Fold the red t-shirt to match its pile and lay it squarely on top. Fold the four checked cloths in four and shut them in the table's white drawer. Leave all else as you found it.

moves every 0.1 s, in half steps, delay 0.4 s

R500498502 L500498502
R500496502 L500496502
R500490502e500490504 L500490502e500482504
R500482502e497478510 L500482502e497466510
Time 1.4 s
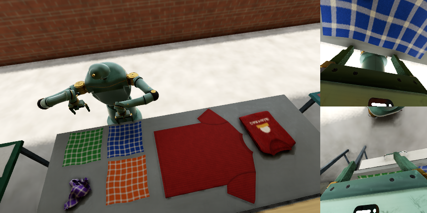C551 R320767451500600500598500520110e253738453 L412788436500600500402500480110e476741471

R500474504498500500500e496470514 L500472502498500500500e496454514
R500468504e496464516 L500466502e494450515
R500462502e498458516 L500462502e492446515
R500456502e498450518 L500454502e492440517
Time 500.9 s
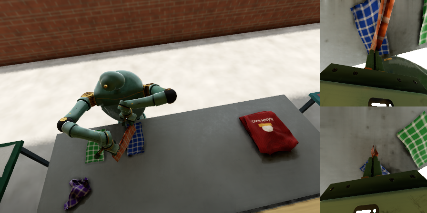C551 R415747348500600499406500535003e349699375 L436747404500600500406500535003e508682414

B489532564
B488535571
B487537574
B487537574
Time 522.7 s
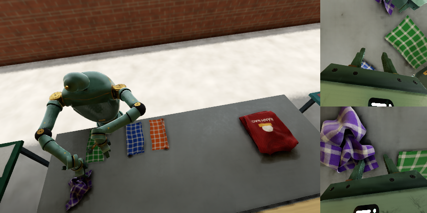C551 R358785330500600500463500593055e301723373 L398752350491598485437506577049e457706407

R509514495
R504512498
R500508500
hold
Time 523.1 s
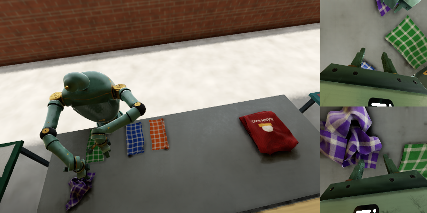C551 R362786326500600501464499593055e309724374 L398752350491598485437506577049e457706407

hold
hold
R502498502500506500500
R504500502500512500500
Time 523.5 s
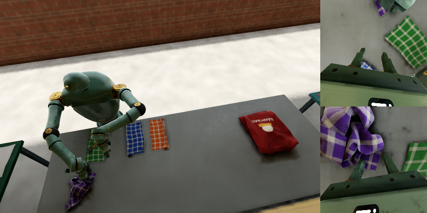C551 R363788326500600500464500593055e310726374 L398752350491598485437506577049e457706407

R506500503500520500500
R508500503498524500500
R508498503498526500500
R507498505500526500500
R506500503500522500500
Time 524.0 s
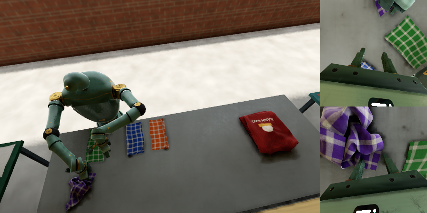C551 R364788326500600500472500596055e311726375 L398752350491598485437506577049e457706407

R504500502500516500500
hold
hold
hold
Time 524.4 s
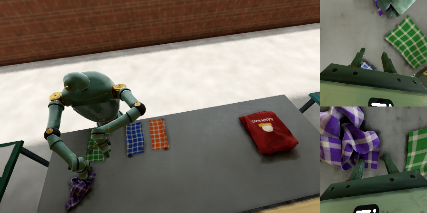C551 R365788327500600500488500599055e312726375 L398752350491598485437506577049e457706407

R500502502
R500504502
R500504502
R500506502500500500494
hold
L500498500
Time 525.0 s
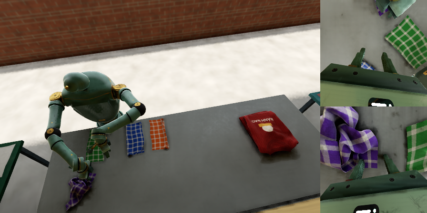C551 R365788327500600500493500600056e312726375 L398752350491598485437506577049e457705407

R500504502
R500504502502500500493
hold
R498504502502500500494
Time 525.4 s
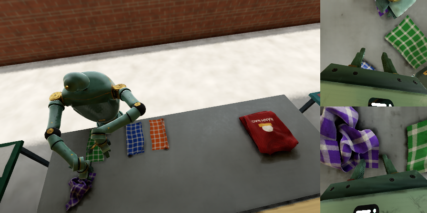C551 R366788327500600499493501600050e312726375 L398752350491598485437506577049e457706407

hold
R498504504502500500491
hold
R500506502502500500495
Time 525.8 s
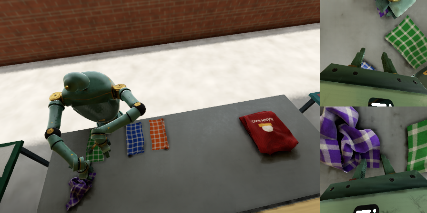C551 R366788327500600499493501600037e312726375 L398752350491598485437506577049e457705407

R500504502
R500504502502500500494
hold
R500506502502500500493
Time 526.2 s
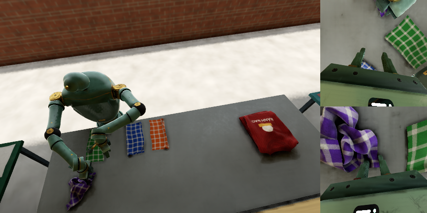C551 R365788327500600499493501600023e312726375 L398752350491598485437506577049e457705407

hold
R500504504500500502497
hold
R498504502502498500495
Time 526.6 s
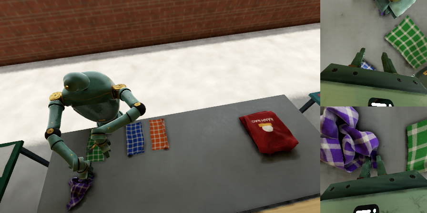C551 R366788327500600500493500600011e312727375 L398752350491598485437506577049e457705407

hold
R500506502
hold
R500504502500500500500
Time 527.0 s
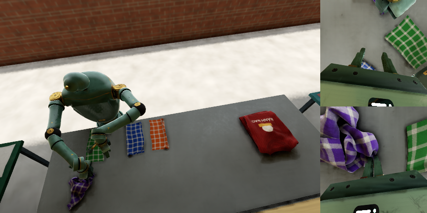C551 R366788327499600499493501600003e312726375 L398752350491598485437506577049e457705407

hold
hold
hold
R498500502498500500500 L510496503497504506500
R498494500496500500500 L522492505495508511504
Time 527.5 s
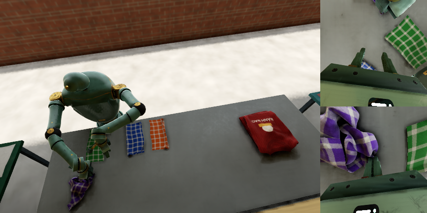C551 R366788327500600500493500600003e312726375 L398752350491598485437506577049e457705407

R500480498492500499500 L536486506492512519500
R500462500490500499500 L543482507489516523507
R500446500488500497500 L547482507489518527500
R498436500488500497500 L545482507489516527500
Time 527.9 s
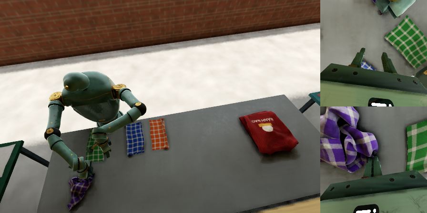C551 R365787327500600498493502600003e311726375 L401751351485597483439504579053e460707410

R498430498490500499500 L544482505487516525500
R500426500490500499500 L542480505487516523504
R500424500490500499500 L540480507489516523500
R500424500490500499500 L536482506491514523500
